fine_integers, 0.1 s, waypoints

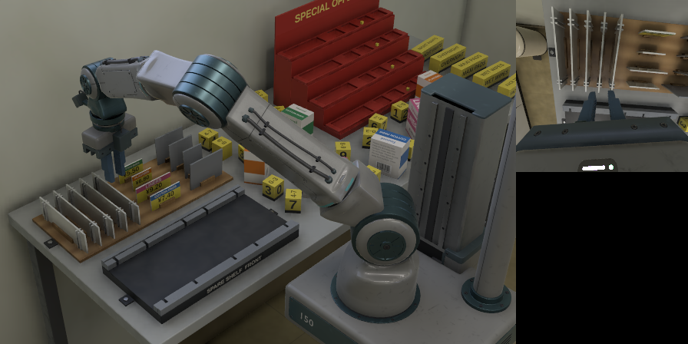R 231 -565 139, 0 0 -100, -99 -16 0, 20. Base. Camera 965 611 1115, -57 -58 -58, -72 70 0
23118,-56539,13865,-23927,20315,22,2022,0,0,0

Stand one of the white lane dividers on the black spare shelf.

21778,-59100,12089,-23145,21358,-154,2022,2,0,4
